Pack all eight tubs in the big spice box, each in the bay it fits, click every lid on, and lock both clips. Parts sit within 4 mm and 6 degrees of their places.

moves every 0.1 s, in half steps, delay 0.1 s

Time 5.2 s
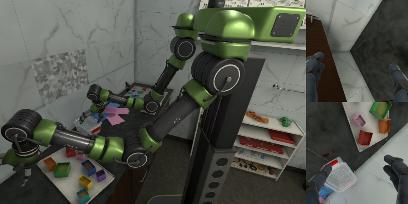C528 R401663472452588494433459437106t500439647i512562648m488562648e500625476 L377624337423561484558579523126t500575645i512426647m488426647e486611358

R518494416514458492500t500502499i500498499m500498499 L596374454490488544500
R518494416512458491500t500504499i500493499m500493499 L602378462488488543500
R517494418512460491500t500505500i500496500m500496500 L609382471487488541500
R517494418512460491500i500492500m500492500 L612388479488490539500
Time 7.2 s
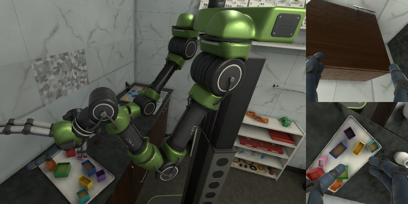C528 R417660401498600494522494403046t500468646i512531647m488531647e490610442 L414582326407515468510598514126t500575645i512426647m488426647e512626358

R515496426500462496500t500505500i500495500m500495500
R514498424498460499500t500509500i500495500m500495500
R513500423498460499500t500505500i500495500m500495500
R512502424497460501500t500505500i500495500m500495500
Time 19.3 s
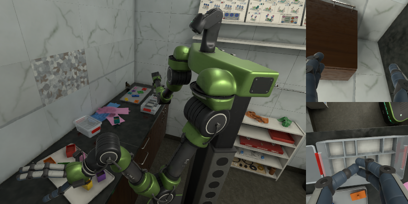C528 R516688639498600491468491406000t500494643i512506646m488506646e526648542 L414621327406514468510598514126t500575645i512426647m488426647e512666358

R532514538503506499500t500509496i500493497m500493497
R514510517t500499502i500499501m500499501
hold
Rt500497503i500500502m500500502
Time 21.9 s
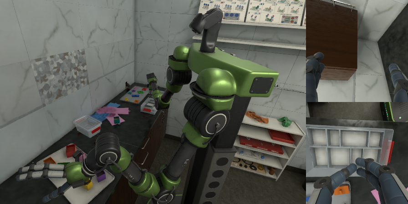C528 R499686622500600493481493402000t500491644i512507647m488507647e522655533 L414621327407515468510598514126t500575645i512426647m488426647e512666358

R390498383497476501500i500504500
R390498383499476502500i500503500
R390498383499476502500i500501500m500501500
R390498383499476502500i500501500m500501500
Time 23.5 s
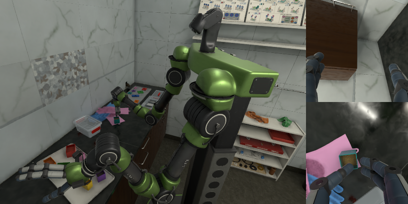C528 R429697549504600493533492406014t500484645i512515647m488515647e506665498 L414621327407515468510598514126t500575645i512426647m488426647e512666358

R497526496
L503498499
R503502499
hold
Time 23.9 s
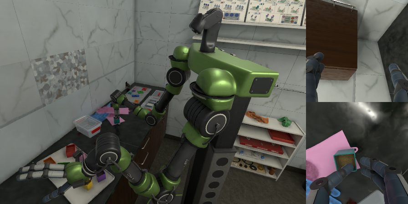C528 R428702548503600493534492406014t500484645i512515647m488515647e507666497 L414621327407515468510598514126t500575645i512426647m488426647e512666358

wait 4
R502498501
hold
hold
R502510501501498503500
R501524503
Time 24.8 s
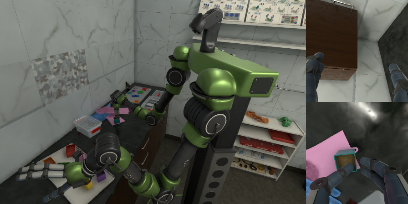C528 R428702548503600493534492406014t500484645i512515647m488515647e507666497 L414621327407515468510598514126t500575645i512426647m488426647e512666358

R503534504501498503500
R501534503
R502524501
hold
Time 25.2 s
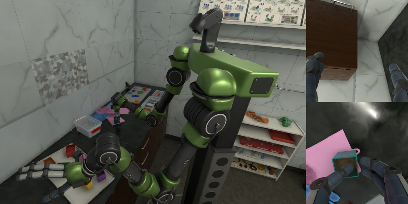C528 R428708548502600493535493407014t500484645i512515647m488515647e508666496 L414621327407515468510598514126t500575645i512426647m488426647e512666358

hold
Rt500503500i500496500m500496500
Rt500504500i500495500m500495500
Ri500495500m500495500
Rt500504500i500495500m500495500
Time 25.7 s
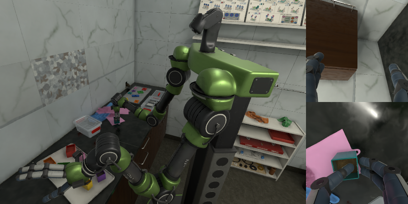C528 R428708548502600493535493407011t500485645i512514647m488514647e508666496 L414621327407515468510598514126t500575645i512426647m488426647e512666358

Rt500504500i500495500m500495500
Rt500504500i500495500m500495500
Rt500504501i500495500m500495500
Rt500501500i500498499m500499499
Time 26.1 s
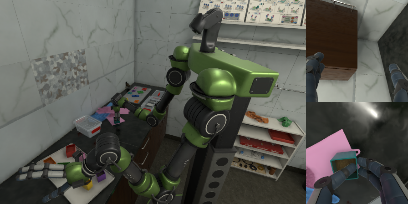C528 R428708548502600493535493407000t500491645i512507647m488508647e508666496 L414621327407515468510598514126t500575645i512426647m488426647e512666358

Rt500510494i500491495m500491495
Rt500521487i500483490m500483490
Rt500527482i500477487m500477488
hold
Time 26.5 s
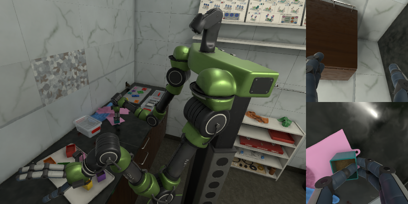C528 R428708548502600493535493406000t500493644i512506646m488506646e508666496 L414621327407515468510598514126t500575645i512426647m488426647e512666358

Rt500525484
R503490499
R503478499
R502456501
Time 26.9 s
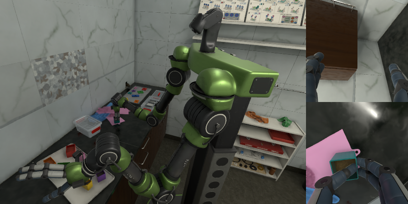C528 R428708548502600493535493407000t500493644i512506646m488506646e508666496 L414621327407515468510598514126t500575645i512426647m488426647e512666358

R504430502
R517414514500502500500
R540410535500508500500
R568422564500514500500
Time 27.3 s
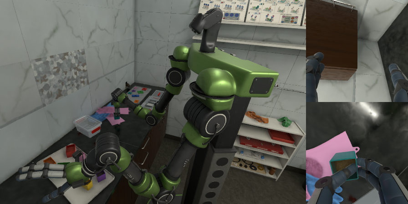C528 R429696550501600493534493406000t500493644i512506646m488506646e507666497 L414621327407515468510598514126t500575645i512426647m488426647e512666358

R590440590500520500500
R608462607500522500500
R616478613501524498500
R619490617501524498500
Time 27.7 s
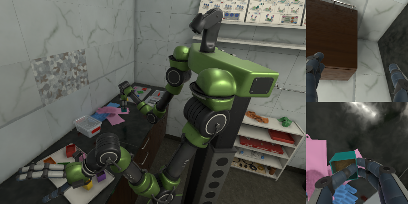C528 R444687565500600493523493403000t500493644i512506646m488506646e509665502 L414621327406514468510598514126t500575645i512426647m488426647e512666358

R619494617501526498500
R619498617501526498500
R620498615501526498500
R620498615501524498500
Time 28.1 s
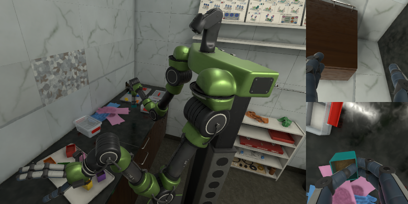C528 R464686586500600493508493401000t500493644i512506646m488506646e514664510 L414621327406515468510598514126t500575645i512426647m488426647e512666358

R620498615501524498500
R620498615503526499500
R620498615503526499500
R620496615503526499500
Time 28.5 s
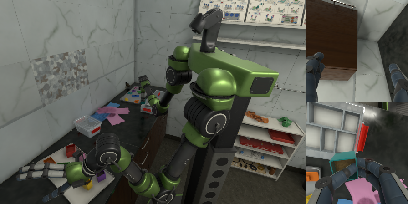C528 R484686606499600492493492401000t500493644i512506646m488506646e518662519 L414621327406514468510598514126t500575645i512426647m488426647e512666358

R620496615501524498500
R618498614501524498500
R618500614503526499500
R610504608503524499500
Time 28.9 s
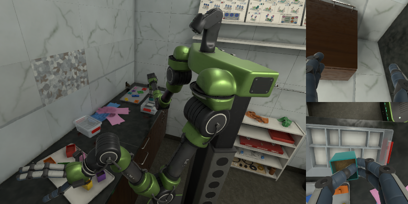C528 R504687627499600492478492403000t500493644i512506646m488506646e523655532 L414621327406514468510598514126t500575645i512426647m488426647e512666358

R597508594503522499500
R574512572502516501500
R549514547502510501500
R528512524
